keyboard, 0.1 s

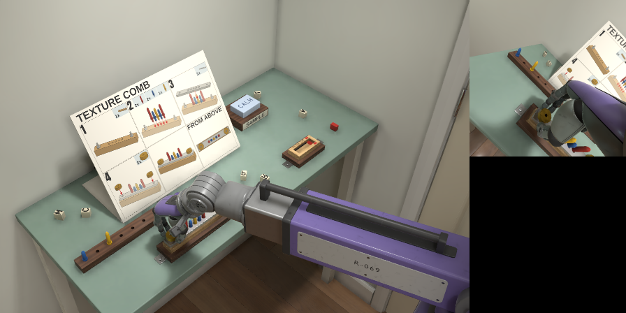R -147 970 783, 2 100 -1, -79 2 62, 27, tips 15 26 122, 24 68 123, 6 68 122, -8 29 65, -17 31 56. Base. Camera 1030, 0 68 74, 100 0 0

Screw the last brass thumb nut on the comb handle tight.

> q12 z2 index 1 1 0 middle 0 1 0 ring -1 0 1 little 0 1 3
